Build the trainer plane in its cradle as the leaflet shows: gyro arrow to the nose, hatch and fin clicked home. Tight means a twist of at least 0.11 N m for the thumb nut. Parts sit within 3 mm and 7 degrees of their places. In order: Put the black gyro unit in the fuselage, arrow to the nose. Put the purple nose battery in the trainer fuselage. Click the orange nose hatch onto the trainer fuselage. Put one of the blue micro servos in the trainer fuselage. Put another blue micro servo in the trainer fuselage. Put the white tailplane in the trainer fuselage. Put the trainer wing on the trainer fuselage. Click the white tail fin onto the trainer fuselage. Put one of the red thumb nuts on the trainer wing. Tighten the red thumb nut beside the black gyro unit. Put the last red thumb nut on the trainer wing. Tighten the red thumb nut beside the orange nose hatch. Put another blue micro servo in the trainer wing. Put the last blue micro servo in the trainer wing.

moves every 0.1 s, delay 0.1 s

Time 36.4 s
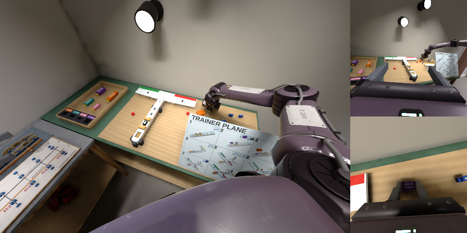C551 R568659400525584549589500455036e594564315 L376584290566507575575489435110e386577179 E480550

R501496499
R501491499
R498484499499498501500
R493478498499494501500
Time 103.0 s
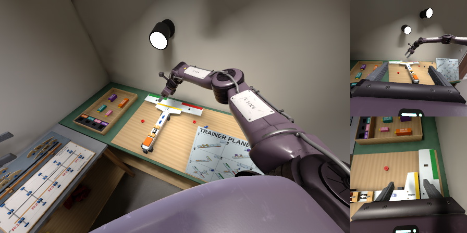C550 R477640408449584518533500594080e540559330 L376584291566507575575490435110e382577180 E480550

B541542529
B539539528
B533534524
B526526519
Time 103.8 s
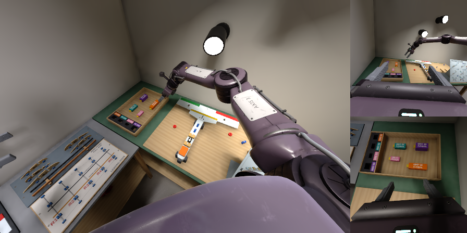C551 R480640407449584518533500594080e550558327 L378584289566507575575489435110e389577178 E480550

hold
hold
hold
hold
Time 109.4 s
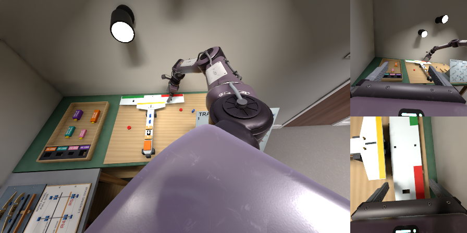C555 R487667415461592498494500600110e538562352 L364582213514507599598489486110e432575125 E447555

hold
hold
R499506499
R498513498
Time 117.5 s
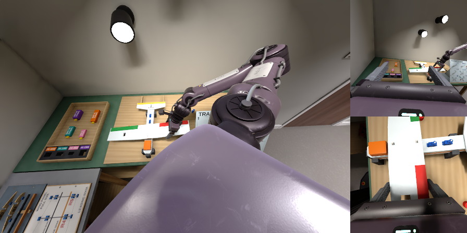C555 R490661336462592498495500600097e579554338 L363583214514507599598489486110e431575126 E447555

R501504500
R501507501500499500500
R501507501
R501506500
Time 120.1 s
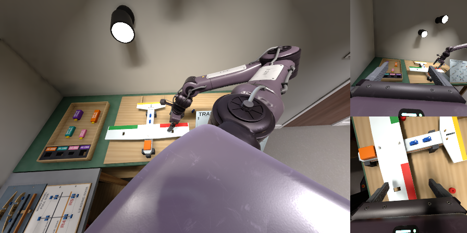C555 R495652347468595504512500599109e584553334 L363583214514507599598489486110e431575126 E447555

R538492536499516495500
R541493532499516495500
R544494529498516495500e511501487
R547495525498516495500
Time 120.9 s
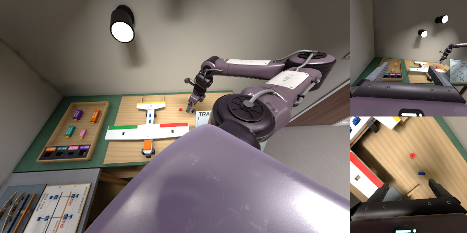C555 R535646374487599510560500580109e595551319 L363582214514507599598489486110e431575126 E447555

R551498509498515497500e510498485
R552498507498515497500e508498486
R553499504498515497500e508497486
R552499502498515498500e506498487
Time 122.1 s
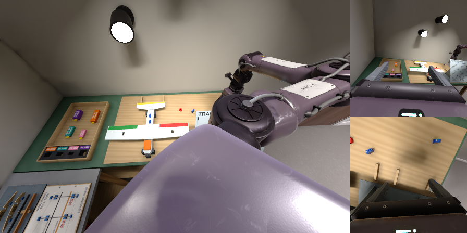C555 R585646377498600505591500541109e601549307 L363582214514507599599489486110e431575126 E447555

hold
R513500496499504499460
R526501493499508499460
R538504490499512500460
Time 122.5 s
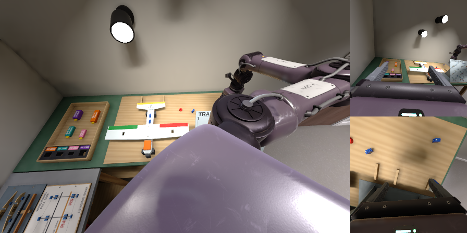C555 R587646377499600504592500539109e601549307 L363583214514507599598489486110e431575126 E447555

R546507488498514500500e504501492
R549510488498515499460e501505496
R547513490498514499460e499506501
R537513494499512500462e499506504
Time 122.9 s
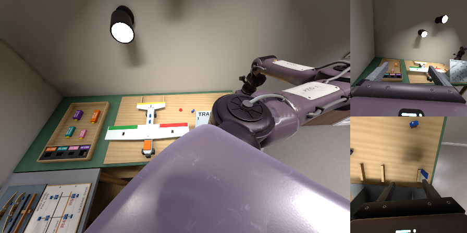C555 R608650372500600501599500516069e602550305 L363583214514507599598489486110e430575126 E447555

R525511498499509500500e498507507
R512506499e498504505 Le500500500
R504502499500501499500
hold
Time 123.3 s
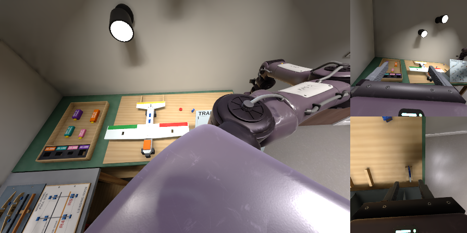C555 R617653371500600500600500506045e601551306 L363582214514507599598489486110e430575126 E447555

hold
hold
R500499499
R500501499
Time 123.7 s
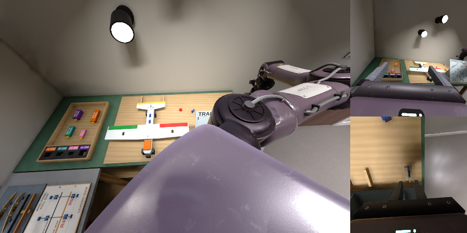C555 R617654371500600500600500506031e601552306 L363582214514507599598489486110e431575126 E447555

R501508499
R501516500
R501522500
R500525500
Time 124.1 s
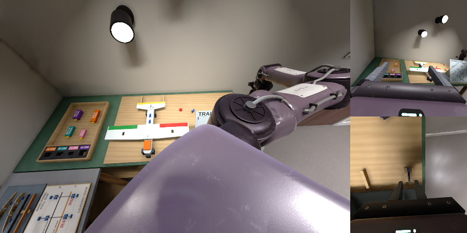C555 R617660371500600500600500506031e600554308 L363582214514507599598489486110e431575126 E447555

R500525500
R500524499
R500519499
R501512499
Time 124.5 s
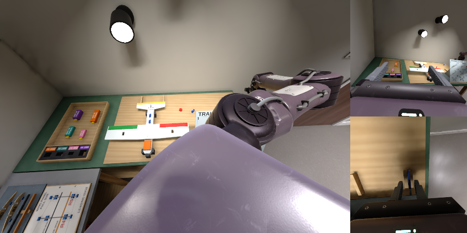C555 R617671371500600500600500506031e598559312 L363582214514507599598489486110e431575126 E447555

R501506499
hold
hold
hold
hold
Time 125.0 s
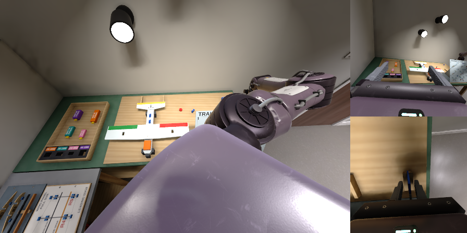C555 R617672371500600500600500506031e598560313 L363582214514507599598489486110e431575126 E447555

R500500499500500500470
hold
hold
hold
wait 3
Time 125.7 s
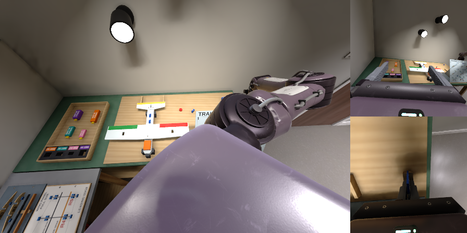C555 R617672371500600500600500506004e598560313 L363582214514507599598489486110e431575126 E447555

hold
R501498499
R501489499e503497495
R499481499e505494491
R490482500
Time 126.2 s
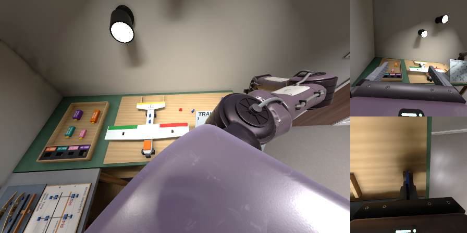C555 R617670371501600500600499506004e598559312 L363582214514507599599489486110e431575126 E447555

R479485502
R465488504
R454489505
R450490505e500502500
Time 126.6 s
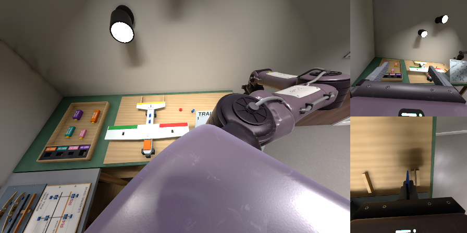C555 R605663373501600500600499506004e600556309 L363582214514507599599489486110e430575126 E447555

R450491505
R450492506501501501500
R450492506
R450492505e492503516
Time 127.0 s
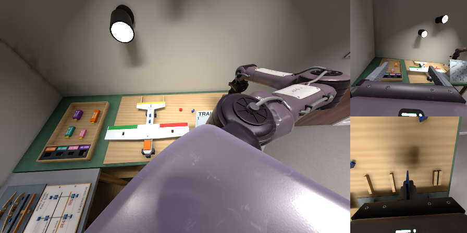C555 R586660375501600501600499505004e600556310 L363582214514507599598489486110e431575126 E447555

R450493505e490504518
R450493505500500500500e488504520
R450493505
R450493505
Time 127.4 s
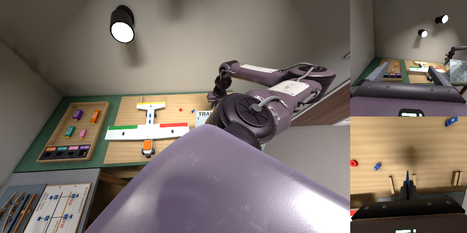C555 R563657377501600501600499505004e596558318 L363582214514507599598489486110e431575126 E447555

R450493505
R450493505
R450493505
R450493506
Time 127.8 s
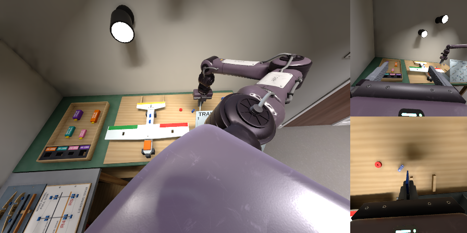C555 R538654380501600501600499505004e584555333 L363582214514507599598489486110e431575126 E447555

R450493506
R450494505
R451494505
R451494505
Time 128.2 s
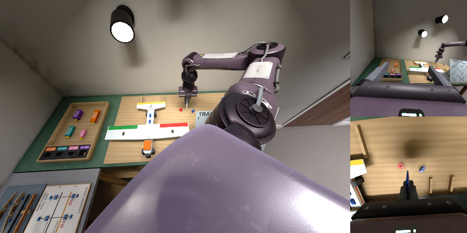C555 R516651383501600501600499505004e568552344 L363582214514507599598489486110e431575126 E447555

R450495505500499500500e453490521 Le500499500
R450495505
R450495506500500500500
R451498505
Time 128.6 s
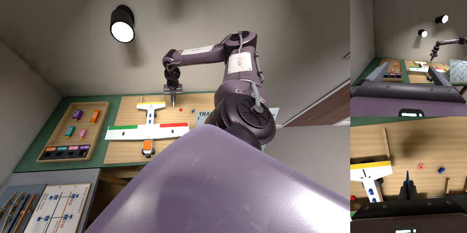C555 R494649386501600500600499506004e548548352 L364582214514507599598489486110e432575125 E447555

R450498506500500500500
R451500505
R451503505
R457507505
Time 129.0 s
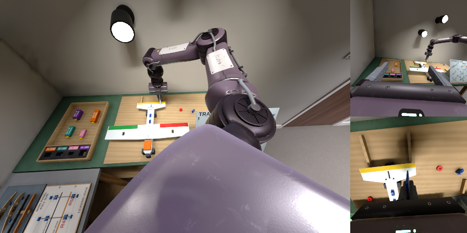C555 R471649388502600500600498505004e526550353 L364582214514507599599489486110e432575125 E447555

R467510503
R480512502
R491512501
R499508501
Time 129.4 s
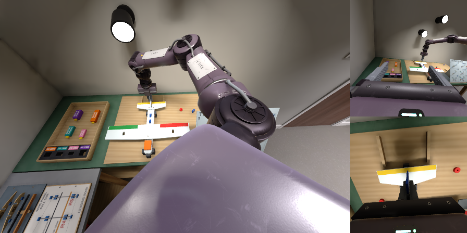C555 R458654389502600500600498505004e514554351 L364582213514507599598489486110e433575125 E447555

R502505500
R502502500
R501501500
hold
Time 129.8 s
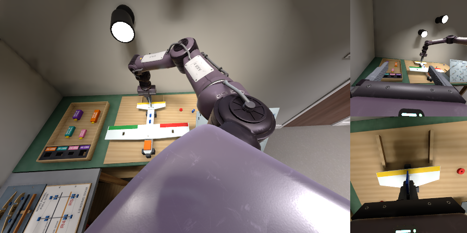C555 R458656390501600500600499505004e513555351 L364582213514507599598489486110e432575125 E447555

hold
hold
hold
hold
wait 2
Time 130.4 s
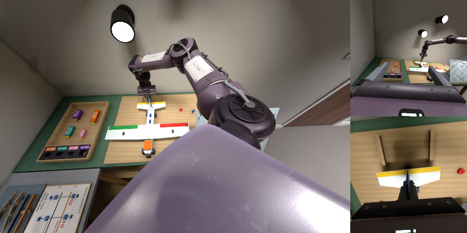C555 R458656390501600500600499505004e513555351 L364582213514507599598489486110e432575125 E447555

hold
R502500499
R502501498500499501500
R502502498500498501500
R502502499
R502502500
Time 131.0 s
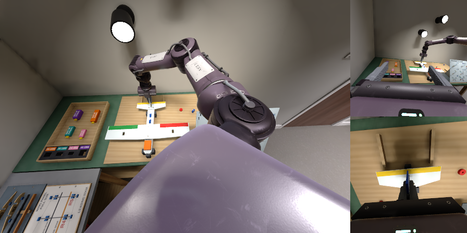C555 R458657389501600500600499507004e514555351 L364582213514507599598489486110e432575125 E447555

R501502500
hold
R502501499
R502503500
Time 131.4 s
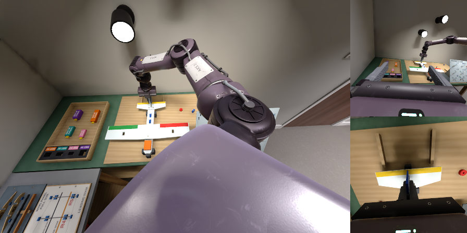C555 R458658389501600500600499507004e513555351 L364582213514507599598489486110e432575125 E447555

R502504500
R501504500
R501505499
R501505499
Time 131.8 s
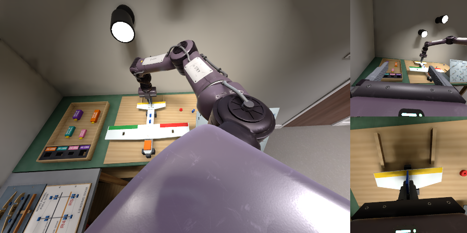C555 R458660389501600500600499507004e513557351 L364582213514507599598489486110e432575125 E447555

R501505500
R501504500
hold
R501499500
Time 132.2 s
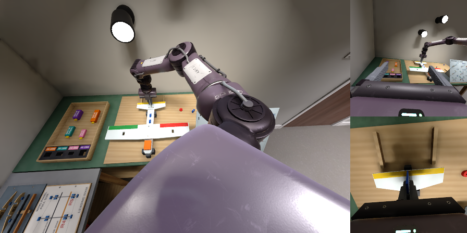C555 R458662390501600500600499507004e512558351 L364582214514507599598489486110e432575126 E447555

hold
hold
R502500499
hold
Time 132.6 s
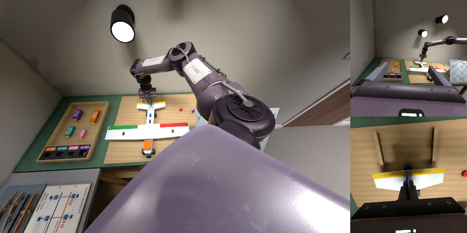C555 R458662389501600500600499507004e512558350 L364582213514507599598489486110e432575125 E447555

hold
R502501500
R502503500
R502505500
R502508500
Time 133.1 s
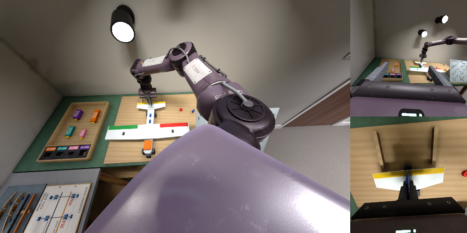C555 R458662390500600500600500507004e512558351 L364582214514507599598489486110e432575126 E447555

R502510500
R502512500
R502514500
R502515499
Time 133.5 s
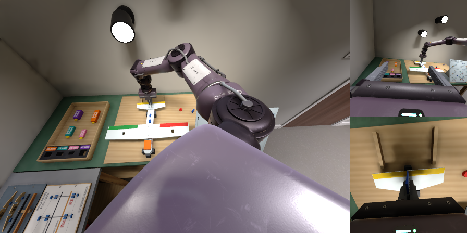C555 R457663391500600501600500507004e510559351 L364583214514507599598489486110e431575127 E447555

R502514499
R502513499499500500500
hold
hold
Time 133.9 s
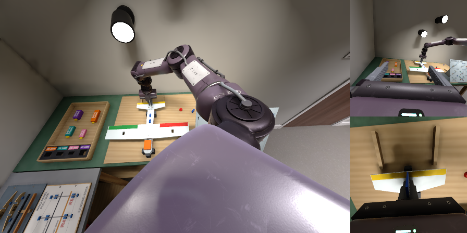C555 R457664391500600500600500507004e510560351 L363582214514507599598489486110e431575126 E447555

hold
R502504498499500500512
R502500498
hold
R502499498
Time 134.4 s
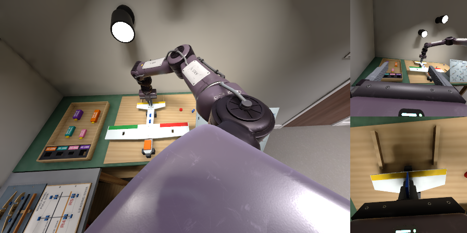C555 R458664390500600500600500507004e511559350 L364582214514507599598489486110e432575126 E447555

R502499499
R502498499500500500500
hold
R501498500
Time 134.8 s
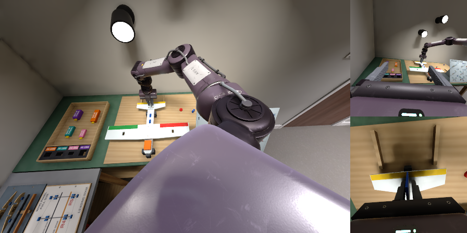C555 R458664389500600500600500507016e511559350 L364582213514507599599489486110e432575125 E447555

R501493500
R501485499
R502479499
R502475500
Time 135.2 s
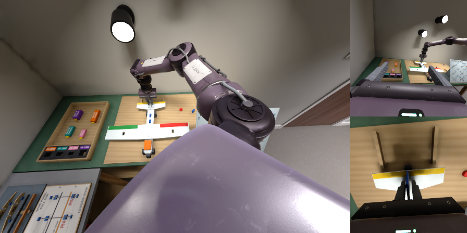C555 R458660389500600500600500507016e514556351 L364582213514507599598489486110e432575125 E447555

R502473499
R502471499
R504471499
R510475498500501500500
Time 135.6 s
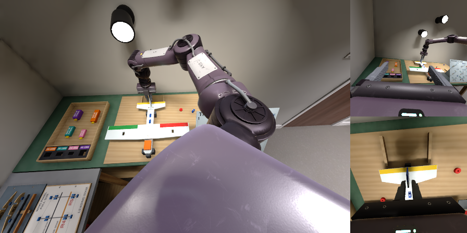C555 R458648389500600500600500507016e518550352 L364582213514507599598489486110e432575125 E447555

R526489495
R542504493500502500500
R549517494
R548525496499501500500e535507501
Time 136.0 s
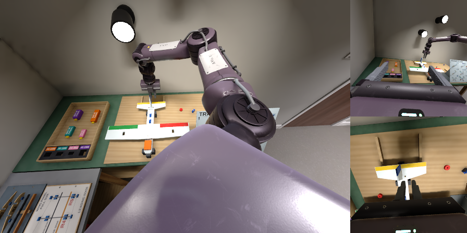C555 R471645387500600500600500505016e534549354 L364582213514507599598489486110e432575125 E447555

R546528498499501500500e529505498
R544528500
R545527501
R546526503
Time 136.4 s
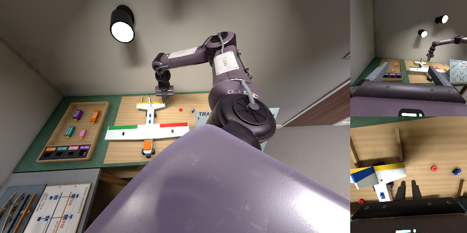C555 R491658387500600499600500504016e547552352 L364582214514507599598489486110e432575125 E447555

R547525505
R545524506501499500500
R534521506
R521518505500499500500
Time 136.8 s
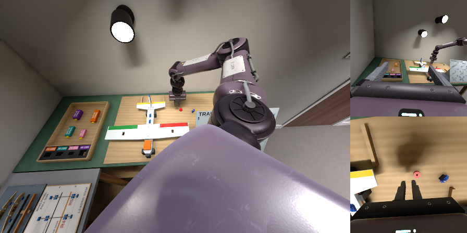C555 R510669389500600500600500505016e556555350 L364582214514507599598489486110e431575125 E447555

R510510502
R503503500
hold
hold
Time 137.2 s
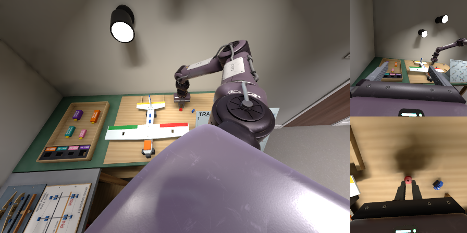C555 R514673390500600500600500505016e556556350 L364582214514507599598489486110e432575125 E447555

hold
hold
R500499499500500500527
hold
hold
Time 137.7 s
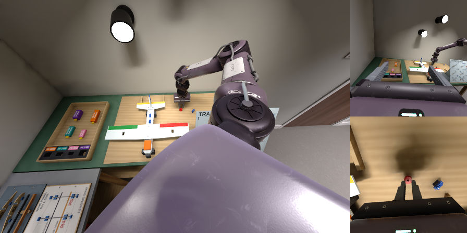C555 R514673390501600500600499505019e556556350 L364582214514507599598489486110e432575125 E447555

hold
R501500500
hold
R501500499
R500504499500500501500
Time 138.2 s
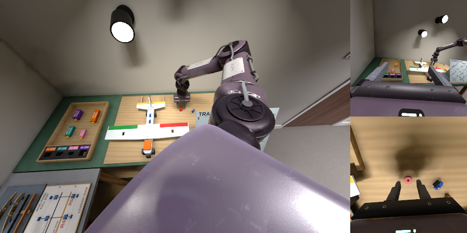C555 R514673390501600500600499505043e555556350 L364582214514507599598489486110e432575125 E447555

R500510499
R500513498
R500513499
R501511500
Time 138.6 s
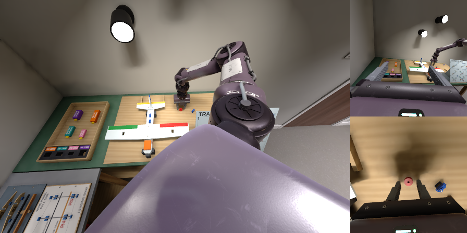C555 R513677390500600500600500505043e553558350 L364582214514507599598489486110e432575125 E447555

R500508499
hold
R501500500
hold
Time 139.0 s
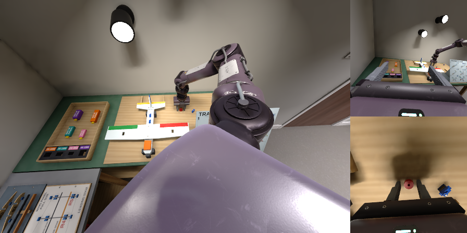C555 R513680390500600500600500505043e552559351 L364582214514507599598489486110e432575125 E447555

hold
hold
R501500499500500500468
hold
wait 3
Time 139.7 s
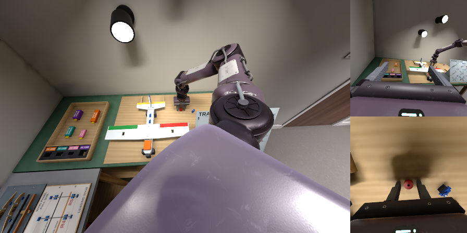C555 R513680390500600500600500505029e552559351 L364582214514507599598489486110e432575125 E447555

hold
hold
hold
R501496499
R501490499
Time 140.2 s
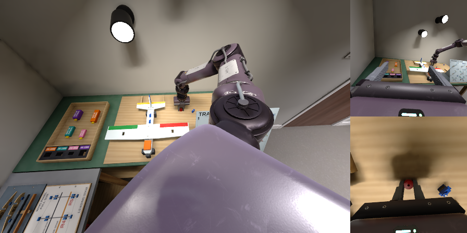C555 R513680390500600500600500505024e552559350 L364582214514507599598489486110e432575125 E447555

R499486498500496500500
R496484494500490500500
R490482488500483500500
R483479481500476500500
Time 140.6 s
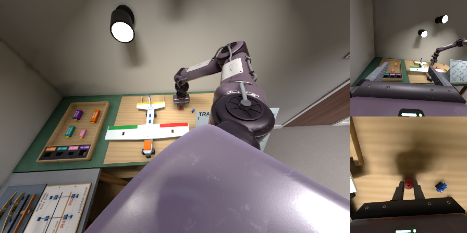C555 R511673387500600500598500520024e555556350 L364582214514507599598489486110e432575125 E447555

R478477476500473500500
R476477473500472500500
R474479472500472500500
R473480472499472500500
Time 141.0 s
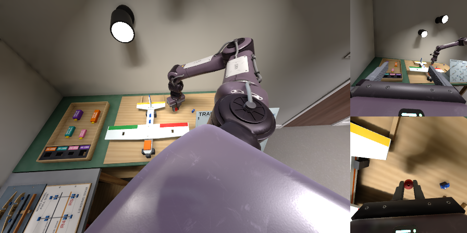C555 R500664376500600500581500559024e557553350 L364582214514507599598489486110e432575125 E447555

R472482472499472500500
R471483472500472500500
R470484472500472500500
R469486472500472500500
